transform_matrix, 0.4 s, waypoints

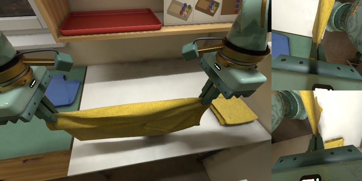R 324 -222 1070, 0 -1 -100, 100 -3 0, 4. L 331 166 1067, 0 0 -100, -100 2 0, 4. Base. Head -9 49. Camera 164 -12 1318, 65 -10 -75, -15 -99 0
right matrix: 0.035 0.999 0.001 0.324 0.999 -0.035 -0.006 -0.222 -0.006 0.002 -1.000 1.070; gripper: 0.004
left matrix: -0.021 -1.000 -0.004 0.331 -1.000 0.021 -0.004 0.166 0.004 0.004 -1.000 1.067; gripper: 0.004
base: 0.000 0.000 0.000
head: -0.149 0.852

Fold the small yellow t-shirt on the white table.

right matrix: 0.013 1.000 -0.006 0.305 1.000 -0.013 -0.005 -0.214 -0.005 -0.005 -1.000 1.098; gripper: 0.002
left matrix: -0.005 -1.000 -0.006 0.306 -1.000 0.005 -0.004 0.173 0.004 0.006 -1.000 1.096; gripper: 0.000
